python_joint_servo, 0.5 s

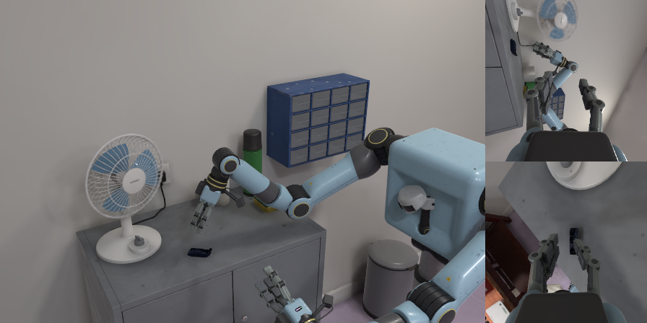R joints 58 16 80 9 -109 34, 668 -378 108, 43 -9 -90, -59 -78 -20, 29. L joints 50 -5 47 107 -80 5, 644 -24 142, 9 -93 35, 5 36 93, 48. Torso joints 384. Camera 1153 756 870, -46 -79 -41, -86 50 -1
right.servo_j([1.008, 0.273, 1.394, 0.159, -1.894, 0.594])
right.gripper.move(0.029)
left.servo_j([0.877, -0.089, 0.823, 1.864, -1.404, 0.090])
left.gripper.move(0.048)
torso.move(0.384)

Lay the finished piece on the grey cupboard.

finish()
